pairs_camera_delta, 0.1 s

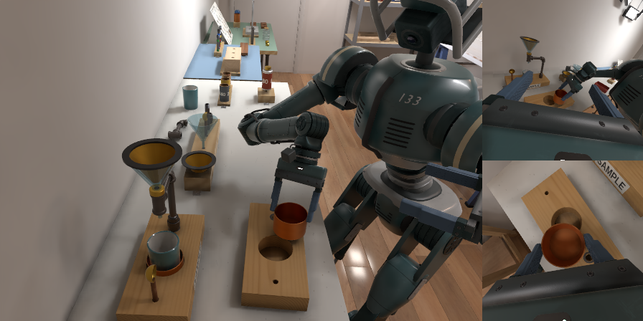R 120 122 855, -22 97 8, -90 -24 37, 80. L 284 43 561, -76 -30 57, 64 -44 63, 110. Base. Camera 669, 3 -85 -53

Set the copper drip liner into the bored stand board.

R: position x=-11 y=+7 z=-11 grip=-10 | base forward=+0 left=+0 turn_left=+0.0
